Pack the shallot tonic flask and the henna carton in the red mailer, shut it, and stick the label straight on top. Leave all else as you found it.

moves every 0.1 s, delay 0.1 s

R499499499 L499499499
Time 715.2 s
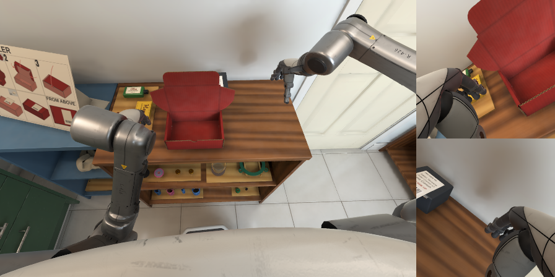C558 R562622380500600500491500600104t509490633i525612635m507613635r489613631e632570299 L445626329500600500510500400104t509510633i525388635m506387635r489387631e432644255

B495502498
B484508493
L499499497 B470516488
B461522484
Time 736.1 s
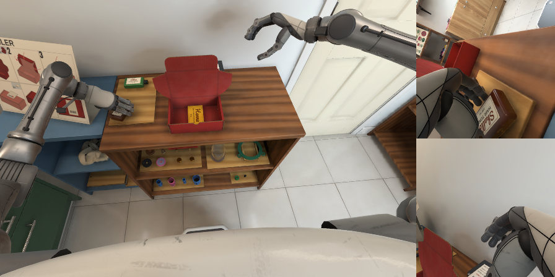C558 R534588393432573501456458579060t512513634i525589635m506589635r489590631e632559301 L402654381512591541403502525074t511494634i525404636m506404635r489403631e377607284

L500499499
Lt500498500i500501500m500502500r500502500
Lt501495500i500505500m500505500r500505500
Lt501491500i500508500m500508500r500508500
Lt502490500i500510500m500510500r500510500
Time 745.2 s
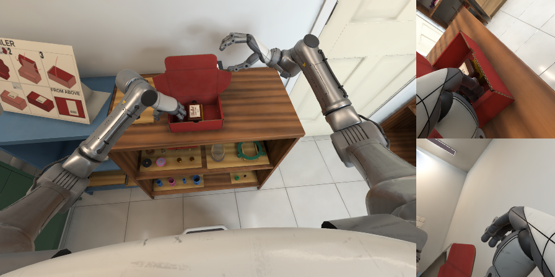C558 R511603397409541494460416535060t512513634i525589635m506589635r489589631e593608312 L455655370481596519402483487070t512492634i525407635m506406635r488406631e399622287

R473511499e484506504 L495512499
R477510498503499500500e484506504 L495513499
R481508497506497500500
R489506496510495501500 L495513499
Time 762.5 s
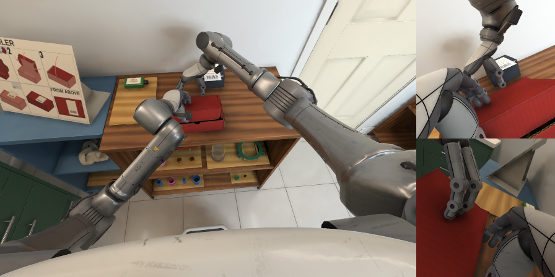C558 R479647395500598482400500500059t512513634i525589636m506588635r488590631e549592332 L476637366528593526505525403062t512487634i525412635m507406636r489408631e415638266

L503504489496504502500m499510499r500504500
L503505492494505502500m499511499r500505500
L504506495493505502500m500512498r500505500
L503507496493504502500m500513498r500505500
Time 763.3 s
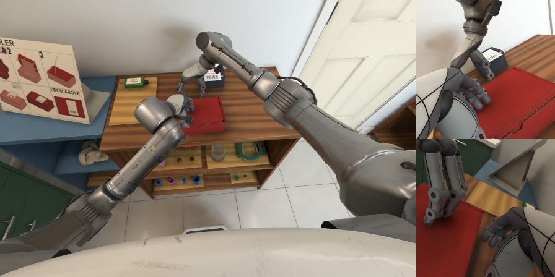C558 R479647395500598483400500500059t512513634i525589636m506588635r488590631e549592333 L478641361523596513493515401056t513486634i525412635m506415634r488413631e413636271

Lt501497500m500503501
L501503499498501500500m500501501r500500501
Lm500499501r500499500
Lt500499500m501498501r499498500
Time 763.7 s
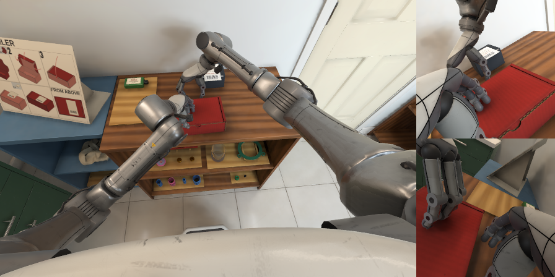C558 R479647395500598483400500500059t512513634i525589636m506588635r488590631e549592333 L478641361523597510492512401054t513484634i525412635m506417634r489413632e412635272

Lm501497501
Lt500500501m501496502r500498500
R501499499 L501503499t500501501m500495502
R502499500 Lm500494502
Lt500501500m500493502
Lt500502500m500492502
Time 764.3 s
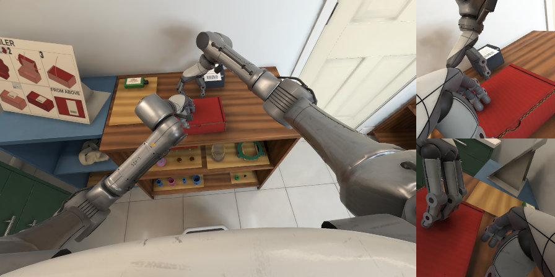C558 R480647396500598483400500500059t512513634i525589636m506588635r488590631e549592333 L478641361523597510492512401055t513485634i525412635m506416635r489411631e412635272

hold
Lm500493501
Lt500501500
R500497499t501503500i500497500m500496500r500496500 L500500499m500494501
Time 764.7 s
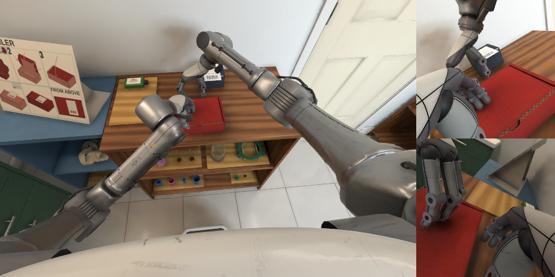C558 R480647396500598483400500500059t512513634i525589636m506588635r488590631e549592333 L478642361523597510491512401059t512487634i525412635m507411635r489411631e412635272

R500491499t501507500i500493500m500493500r500493500 L500495499
R501484500501501500500t502510500i500490500m500490500r500490500 L498488501499502501500
R503477501502504501500t502511500i500490500m500490500r500490500 L496482502498505502500m500502500
R507477501504509502500t501504500i500494500m500495500r500495500 L493480503497508503500m500504499
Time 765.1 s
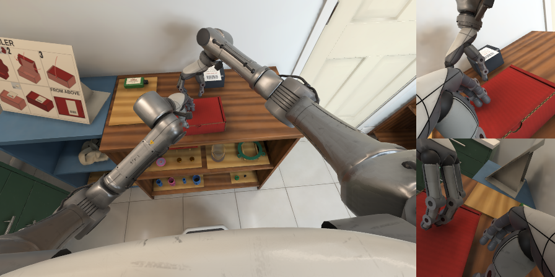C558 R480642396499599484400499502038t514523634i525578636m506578635r488579631e552591333 L478638361522597508488510401062t512487634i525412635m507407636r489411631e411633275

R511480501506516504500t500502500i500495500m500496500r500495500 L490482505496512504500m500504499
R514485500507520505500t500499500i500498500m500499500 L487485507494515505500
R516488500509523506500t500507499i499495499m500497499 L485487508494517505500
R516490499510524507500t500501500i500499500m500499500 L484487508494517505500
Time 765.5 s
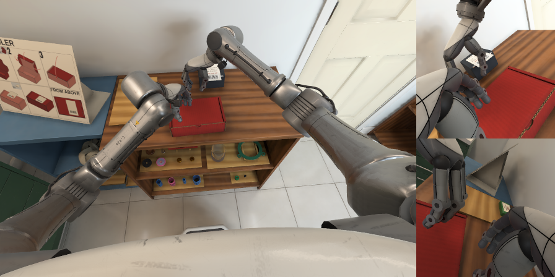C558 R484635397490599496404492528031t515526634i525573635m506574635r488574631e567600327 L472632364515599497468502405060t512487634i525412635m507411635r489411631e403625285

R515491498510525507500i500499500 L484487507494517506500
R515491499510525506500t500499500i500501500 L485487507494517506500
R515491499510525506500t500501500i500501500 L484487507494517505500
R514491499510525507500 L484487508494517505500
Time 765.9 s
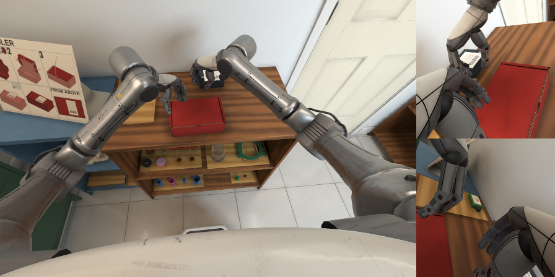C558 R490631398483597515421478557030t515527634i525573635m506574635r488574631e576613315 L465627367505599486446490416060t512487634i525412635m507411635r489411631e396613294

R514492499510524506500 L485487508494517506500
R514492499511525506500 L486487507494516506500
R514492499511525506500 L486488507494516505500
R513492499510525506500 L489490505495513504500
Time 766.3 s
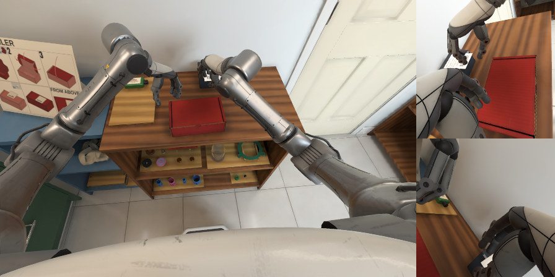C558 R496627399482592534448462576029t515528634i525573635m506574635r488574631e571626302 L459622370493597477429479433060t512487634i525412635m507411635r489411631e393602302

R513492500510525505500 L492492503497509503500
R513493499510525505500e475518478 L495495501498505502500
R512493499510524505500e487510486
R510495499508520504500e494504494
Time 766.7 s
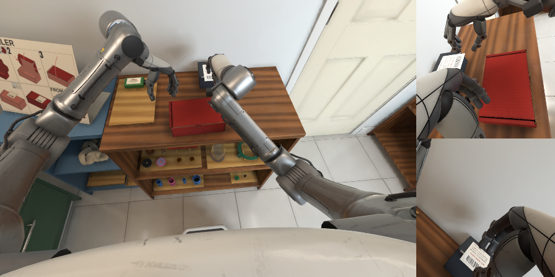C558 R502623400489585551480448583029t515528634i525574635m506573635r488574631e563633293 L456620371487596474424474440060t512487634i525412635m507411635r489411631e393598306

R507496500506514502500e496501498
R504498500504508501500e497500500
hold
hold
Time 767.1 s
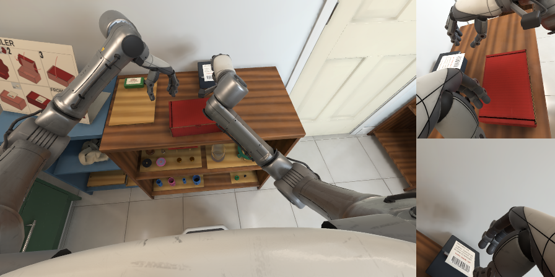C558 R504622400495582557493443582029t515528634i525574635m506573635r488574631e562634292 L456621371487596474424474440060t512487634i525412635m507411635r489411631e393598305

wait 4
L501499500
hold
L501499499
hold
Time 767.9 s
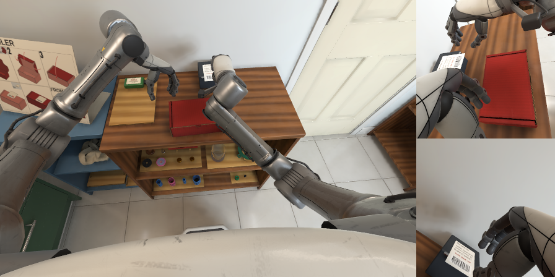C558 R504622400495582557492443581029t515528634i525574635m506573635r488574631e562634292 L456621371487596475424474440060t512487634i525412635m507411635r489411631e394598306

hold
R500504502e502498504
R499510505e506496506
R499518510e509494509
R499524515e505495507
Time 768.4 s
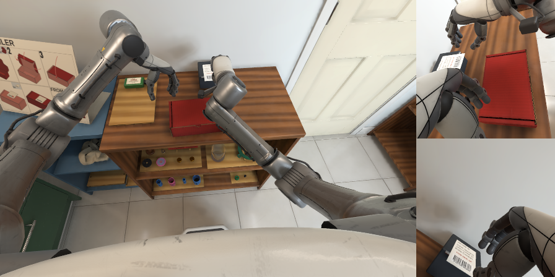C558 R504625402495582557492443582029t515528634i525574635m506573635r488574631e564633294 L456620371487596475424474440060t512487634i525412635m507411635r489411631e394598306

R498527517
R497525517
R497519516500499500500
R498513515
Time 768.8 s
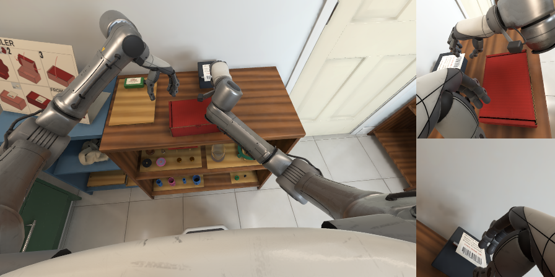C558 R503636409495582557492443582029t515528634i525574635m506573635r488574631e562632295 L456621371487596475424474440060t512487634i525412635m507411635r489411631e394598306

R499509515
R499506514e500491513
R499504510e505490514
R500502507e505492512
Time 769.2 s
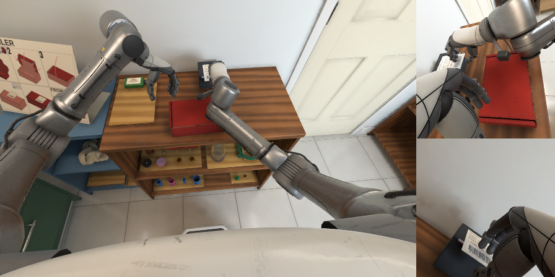C558 R502640416495582557492443582029t515528634i525574635m506573635r488574631e562629300 L456621371487596475424474440060t512487634i525412635m507411635r489411631e394598305

R500501503e502495507
hold
hold
hold
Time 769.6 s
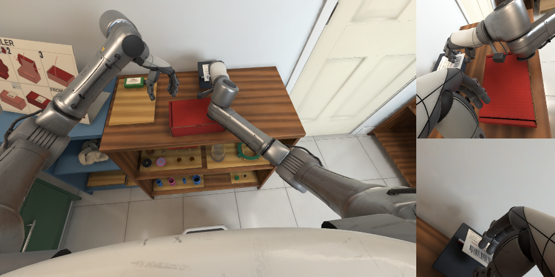C558 R502641417495582557492443582029t515528634i525574635m506573635r488574631e563628301 L456620371487596475424474440060t512487634i525412635m507411635r489411631e393598306

Rt500501500i500498500m500498500r500498500
Rt501504500i500495500m500495500r500495500
Ri500495500m500495500
Rt501504500i500495500m500495500r500495500
Rt500503500i500495500m500495500r500495500
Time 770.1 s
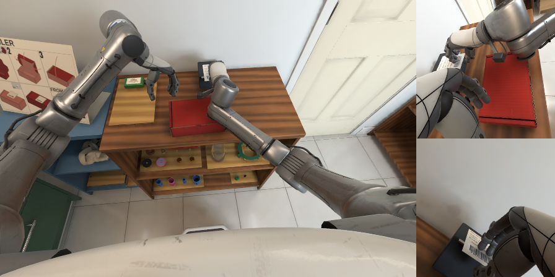C558 R502641417495582557492443582021t515532634i525569636m506569635r488569631e563628301 L456620371487596475424474440060t512487634i525412635m507411635r489411631e393598305

Rt500503501i500495500m500495500r500495500
Rt500503501i500494500m500495500r500495500
Rt501504500i500494500m500499500r500495500
Rt501508499i500494499r500495500
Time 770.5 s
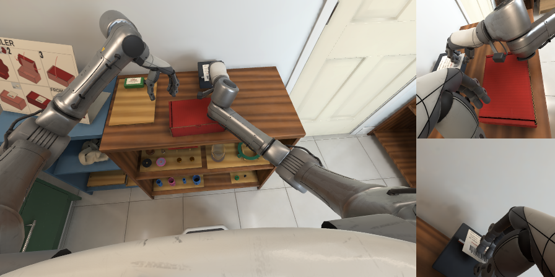C558 R502640417495582557492443582014t516533635i525562636m506564636r488563631e563628301 L456620371487596475424474440060t512487634i525412635m507411635r489411631e394598306

Rt501504499i500497500m500498499r500495500
Rt501510497i499495498m500497499r500495500
Rt501510497m500497499
Rt501509498
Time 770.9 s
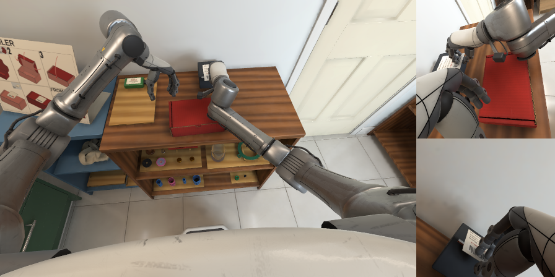C558 R502640417494582557492443581010t516535635i525560636m506563635r488557632e563628301 L456620371487596475424474440060t512487634i525412635m507411635r489411631e394598306

R500498500t501509498r500498499
R500496500t501509498
R500491500m500498499
R500486500t501509498i499496499m500498500
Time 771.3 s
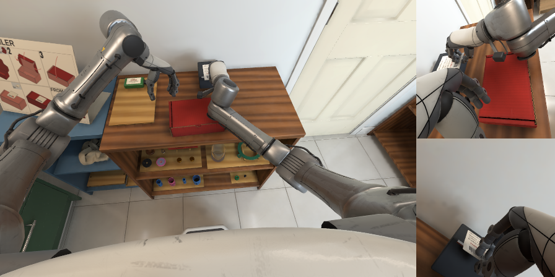C558 R502639417495582557491443581005t517538634i525558635m506561635r488555631e563627302 L456620371487596475424474440060t512487634i525412635m507411635r489411631e394598306

R500481500t500508497i499495498
R500476499t500507498i499494498m500498500
R500469498t499506498i499494498m500497499
R500464497t499507498i499494498m500496498e503490513
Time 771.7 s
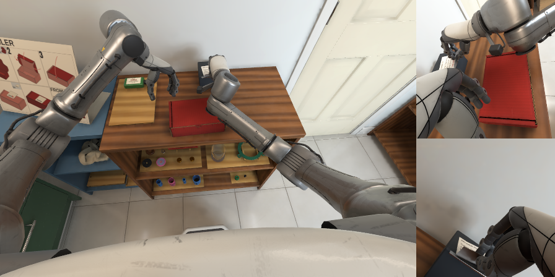C558 R502631417494582557491443582000t518544633i525556634m506559635r488555631e564625304 L456620371487596475424474440060t512487634i525412635m507411635r489411631e394598305

R499465491502500500500t499508497i499493497r500499500e504492509
R497471483503500501500t499510496
R492481470506499501500t499511496i498492497m500496498
R489491458508499501500t499511496r500499500
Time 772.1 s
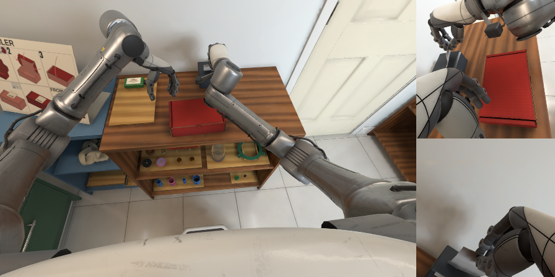C558 R501618413494580560492440580000t518544633i525555634m506559634r488554631e565626304 L456621371487596474424474440060t512487634i525412635m507411635r489411631e393598305

R487499450510499501500t499511496e501524467
R487502448511499501500t499511496e501523463
R486503447511499501500t498511496r500499500e501522461
R486503448511499501500t498511496e500520461
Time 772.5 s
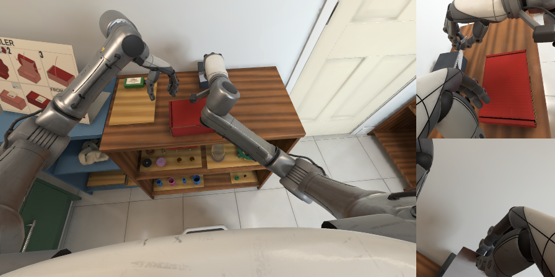C558 R495617393492571570492429570000t518544633i524555635m507558634r488553631e566635289 L456620371487596474424474440060t512487634i525412635m507411635r489411631e394598306

R486503449510498502500t498511496e500518463
R487503453509498502500t498511496r500499499e501514466
R490502464507499501500t498511496
R494501476505499500500t498511496
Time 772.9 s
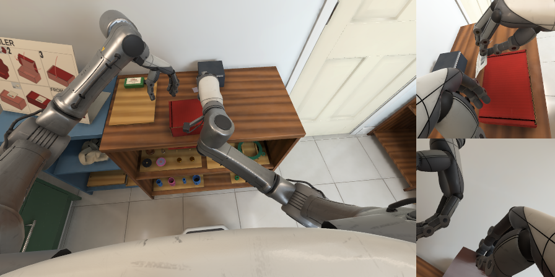C558 R490617374489560579492420560000t518544633i524555635m507558634r488552630e566641275 L456620371487596474424474440060t512487634i525412635m507411635r489411631e394598306

R496501488503499500500t497510496
Rt497510496
R500500499t497510496
Rt497510496i499493497
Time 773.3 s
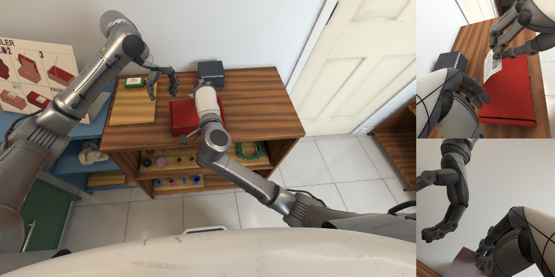C558 R489618370489557581492418557000t518544633i524555635m507558634r488552630e566642273 L456621371487596474424474440060t512487634i525412635m507411635r489411631e394598306

R501500499500500501500t497510496
R502503499499501504500t497510496
R504508499499501508500t496510496
R505512499499501510500t496510496
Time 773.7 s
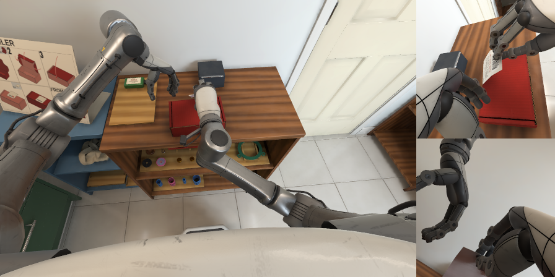C558 R489619370487558581495418558000t518544633i525555634m507558634r488552630e566643271 L456620371487596475424474440060t512487634i525412635m507411635r489411631e394598306

R505515498499501509500t496510496m500496498
R503514496499501506500t496510497
R502514494498500502500t496510497e503501495
R502513493498500500500t496510496e504500496
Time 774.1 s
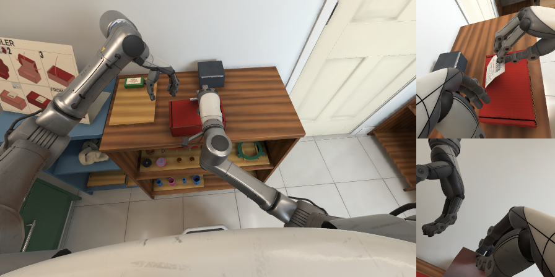C558 R490625369482557580505419559000t518544633i525555634m507558634r488552630e567644266 L456620371487596475424474440060t512487634i525412635m507411635r489411631e394598306

R502513492498500500500t496511496 L502500499
R502514491497500500500t496510496 L508503500
R502514492497500499500t495510496 L516506502
R501514493497500499500t495510496 L526510504
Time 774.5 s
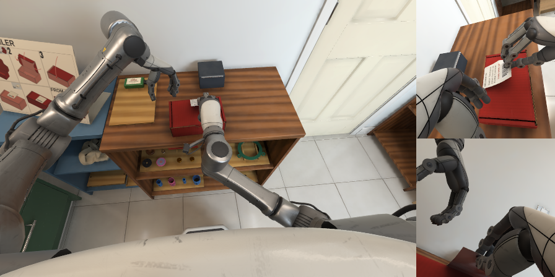C558 R491631366482560578504422562000t518544633i525555634m507558634r488552630e568644263 L458622371488596474424474440060t512487634i525412635m507411635r489411631e396599307

R501514494497500500500t495510497m499495498 L534513505
R501512495497500500500t495510497 L537515506
R501508496t495510496 L537515506
R501504497t495511496 L532517504
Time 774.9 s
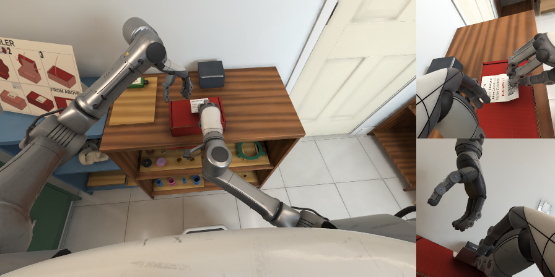C558 R491637364482563575504424565000t517544633i525555634m506557634r488552630e568645260 L472627374487596474424474440060t512487634i525412635m507411635r489411631e406600311

R501502499t495511496 L527518503
Rt495511496 L518519502
Rt495511496 L511518501
Rt495511496 L504517499
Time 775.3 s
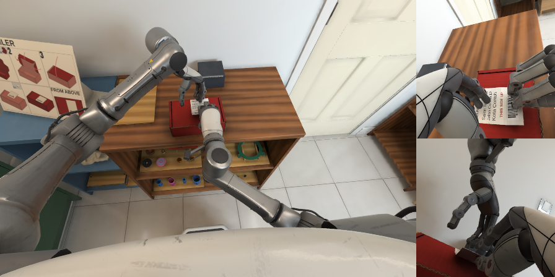C558 R491637364482563575504424565000t517543633i525555634m506557634r488553630e568645260 L481635376487596474424474440060t512487634i525412635m507411635r489411631e413603311

Rt495511496i499494498 L501514499
Rt495511496r500498499 L501510499
Rt495511496 L500509498
Rt495511496 L499509498
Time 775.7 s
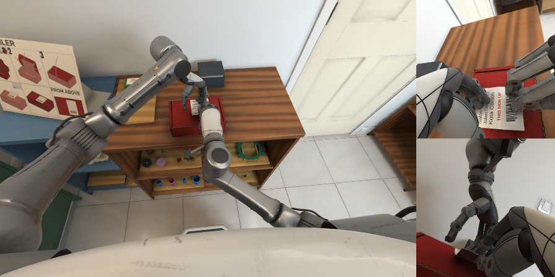C558 R491638364482563575504424565000t517543633i525554635m506557634r488553630e568645260 L482639377488596476424475440058t512487634i525413635m507414634r489412631e413605311

Rt495512496r501500500 Li499498501m500496502
Rt495512496 Li499497501m500495502r499497501
Rt495512496 Lm499494502r499496501
Rt496509497i499496498m500496498 Li499496500m499493502
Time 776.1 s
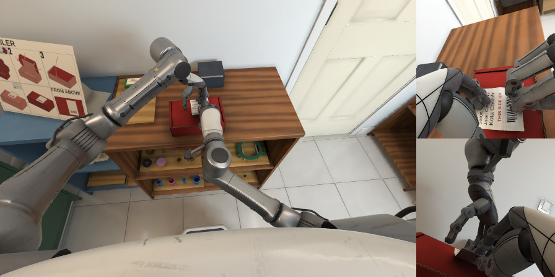C558 R491638364482563575504424565000t517543633i525555635m506557634r489553630e568645261 L482639377489597476424476440057t512487634i525414636m507415634r489413631e413605311

Rt499503499i499498499m500499499 Li499495500r499495501
Rt500499500i500501500m500501500r499500500 Lm500492503
Rr500501500 Li500495500m500491503r500494501
Rt500499500i500501500m500501500 Li500495500
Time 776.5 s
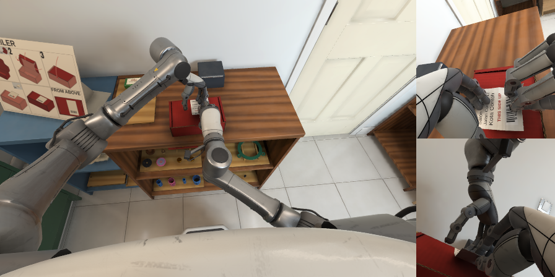C558 R491638364482563575504424565000t517542634i525556635m506558634r489553630e568645261 L482639377489597477424477440058t512487634i524412635m506414634r489413631e413605311

Rt500499500i500501500m500501500r500502500 Lm500490503r499494501
Rt500497500i500503500m500503500r500504500 Li501496500r499493501
Rt499492499i500509500m500507500r500509500 Li501497500m500489503
Rt498491500i500509501m500507501r500509500 Lm500488503
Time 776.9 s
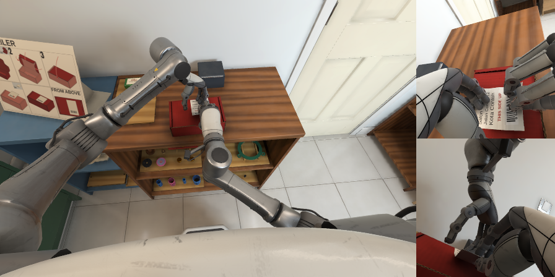C558 R491637364482563575504424565003t517539634i525558635m506561634r489557630e568645261 L482639377489597477424477440059t512487634i524410635m507414635r489412631e413605311

Rt499492500i500507501r500509501 Lr499493500
R501499499499500500500t499494501 Li501499500m499487502
R501499498496500499500 Lr499493500
R501499497493500499500e497500503 Lm499486503
